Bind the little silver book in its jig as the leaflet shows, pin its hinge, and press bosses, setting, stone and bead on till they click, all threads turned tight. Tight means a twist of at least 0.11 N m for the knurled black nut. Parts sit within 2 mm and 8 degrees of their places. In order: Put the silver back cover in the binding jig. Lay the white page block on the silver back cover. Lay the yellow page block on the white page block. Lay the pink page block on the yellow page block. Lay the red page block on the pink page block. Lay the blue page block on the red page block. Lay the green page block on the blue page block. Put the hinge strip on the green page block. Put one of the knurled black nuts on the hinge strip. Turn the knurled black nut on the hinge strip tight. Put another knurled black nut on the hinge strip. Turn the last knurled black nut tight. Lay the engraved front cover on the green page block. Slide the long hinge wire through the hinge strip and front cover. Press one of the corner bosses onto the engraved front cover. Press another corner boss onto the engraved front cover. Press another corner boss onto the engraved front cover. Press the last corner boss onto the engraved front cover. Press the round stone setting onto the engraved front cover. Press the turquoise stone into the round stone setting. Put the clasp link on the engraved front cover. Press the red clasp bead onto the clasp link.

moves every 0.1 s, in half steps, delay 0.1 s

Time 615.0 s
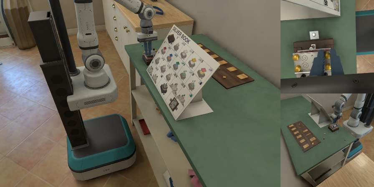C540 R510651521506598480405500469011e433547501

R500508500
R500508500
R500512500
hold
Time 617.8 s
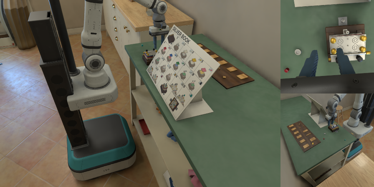C540 R529645534503599489405499469036e448548507

R576534547514498502500
R565548540512498502500
R548550529510500501500
R528540518
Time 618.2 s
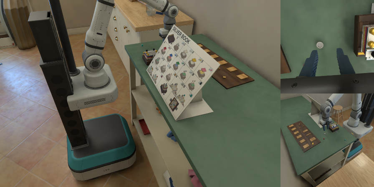C540 R543653543500600498405499468036e464553513

R513528508
R502516502
hold
hold
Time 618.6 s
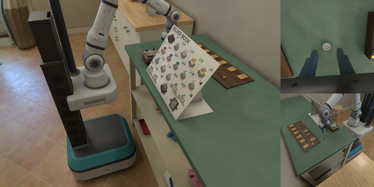C540 R546658544500600500405500469036e470556516

R498500500
hold
R500500500
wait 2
R503514496500500500497
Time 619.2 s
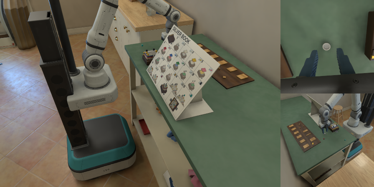C540 R546658544500600500405500469036e470556516

R503528492500500500496
R503534494
R502528498
R500518500
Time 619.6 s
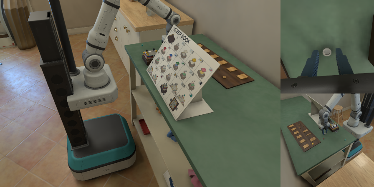C540 R547664543500600500405500469032e472557516

R500510498
hold
hold
hold
R500498500500500500468
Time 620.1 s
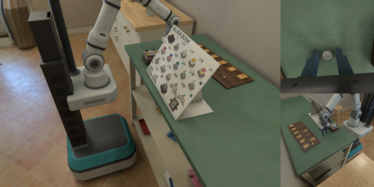C540 R547666543500600500405500469032e474557516

hold
R500500500
hold
hold
hold
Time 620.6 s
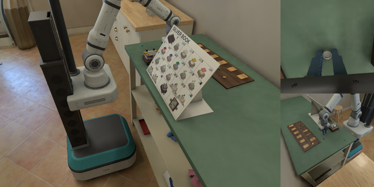C540 R547666543500600500405500469018e474557516

R498488500
R496466499
R485446494
R462440481
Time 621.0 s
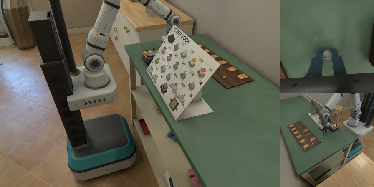C540 R546662543500600500405500469017e472557516

R447440472
R443442472
R439452471500502502500
R427460461
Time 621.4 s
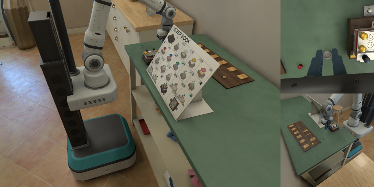C540 R537650538501600500405501469017e459551511

R419472456
R421488457500502502500
R440504467
R464514481
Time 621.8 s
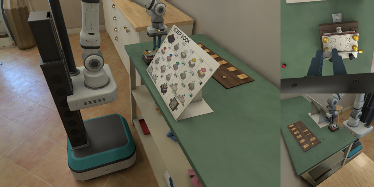C540 R521644530500600500405500470017e442547504

R483516492
R494512497
R500506500
hold
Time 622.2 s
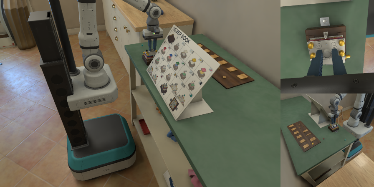C540 R516647527499600500405499470017e438547503

hold
hold
R500508500
R500516500
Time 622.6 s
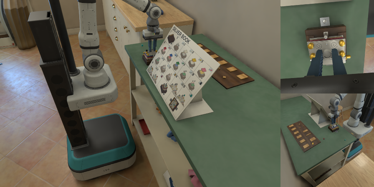C540 R516648527499600500405499470017e438547503

R500518500500498498500
R500514500
hold
hold
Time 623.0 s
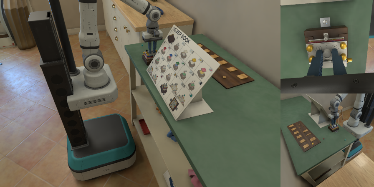C540 R516651527500600500405500469017e439547503

hold
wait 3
R502500500
hold
hold
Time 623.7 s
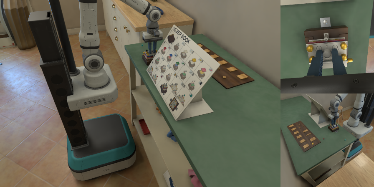C540 R516651527500600500405500469017e440547503

hold
R500502500
R500506500
R500510500
R500512500
R500512500500500502500
hold
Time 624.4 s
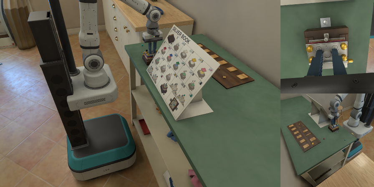C540 R516651527500600500405500469018e440547503

R500504500
R500498500
R500494500
R500490500
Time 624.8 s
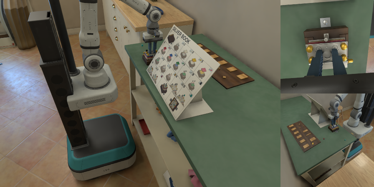C540 R516652527500600500405500469017e440547503

hold
hold
hold
R500500500
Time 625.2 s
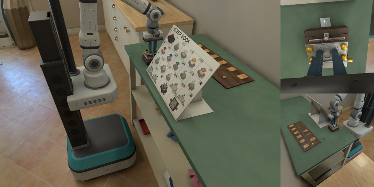C540 R516651527500600500405500469017e440547503

R500504500500500500510
R500502500500500500509
R500500500
hold
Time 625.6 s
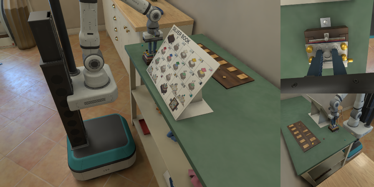C540 R516651527500600500405500469020e440547503

R500498500
R500482500
R499466506
R492466527
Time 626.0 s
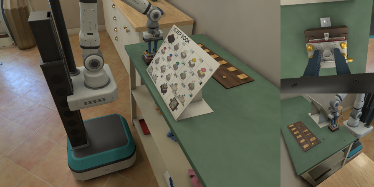C540 R517650528500600500405500469026e439547503

R485476552500500500503
R479490578
R475500593500500500503
R474500601
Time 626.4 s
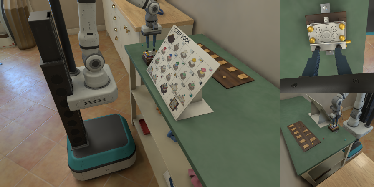C540 R514644537500600500405500469029e437547503

R474494601
R472498601
R472508601
R474526599502498500500
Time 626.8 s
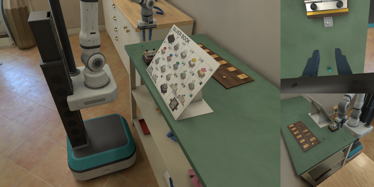C540 R508644558500600499405500469030e441547508

R475540593
R479548576
R484548556
R491538533
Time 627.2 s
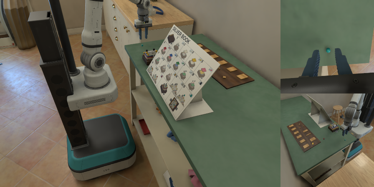C540 R503651577500600499405500468030e447549518

R496526516
R499514504
R500508500
hold
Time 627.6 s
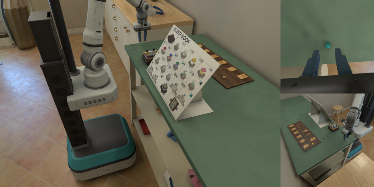C540 R501657582500600499405500469030e450551522

hold
hold
R499514496502500500497
R499528494
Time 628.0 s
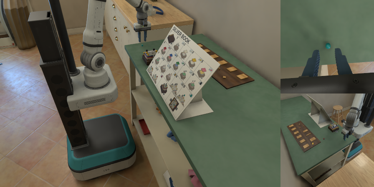C540 R501658582500600499405500469030e450551522

R499532494500500500500
R498528498
R498518498
R500510500
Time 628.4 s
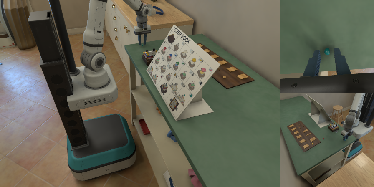C540 R501664581500600500405500469027e452551524

hold
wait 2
R500498500500500500473
hold
hold
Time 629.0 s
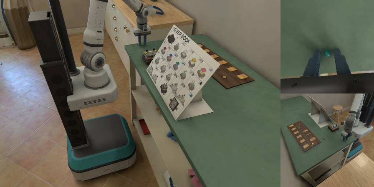C540 R501665581500600500405500469027e452552525

hold
hold
hold
R500496498
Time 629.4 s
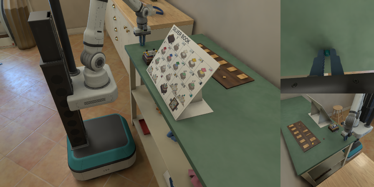C540 R501665581500600500405500469011e452552525

R501478496
R503456490
R509436467
R517428440
